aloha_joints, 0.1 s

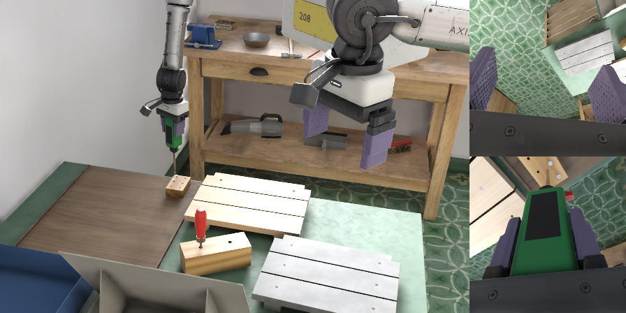R joints 10 82 -85 91 57 -18 19, 140 -578 239, 0 0 -100, 25 -97 0, 42. L joints 108 71 -97 107 99 -98 37, 461 410 733, 0 0 -100, 0 -100 0, 94. Torso joints 753. Base. Camera 979 855 1088, -53 -69 -50, -80 60 2
[1.891, 1.237, -1.691, 1.876, 1.726, -1.713, 0.644, 1.00, 0.175, 1.427, -1.490, 1.594, 0.987, -0.307, 0.337, 0.45, 0.753, 0.000, 0.000, 0.000]

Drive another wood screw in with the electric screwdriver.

[1.890, 1.237, -1.692, 1.876, 1.726, -1.712, 0.644, 1.00, 0.187, 1.393, -1.504, 1.531, 1.061, -0.293, 0.258, 0.34, 0.753, 0.000, 0.000, 0.000]
